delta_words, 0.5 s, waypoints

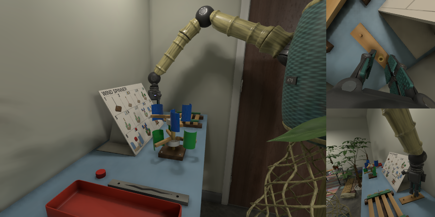R -64 282 1092, -2 100 0, -97 -2 -24, 35. Base. Camera 344, 0 23 97, 100 0 0

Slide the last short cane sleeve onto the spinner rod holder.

R down 20 tipaway 0 close 3 B500500500
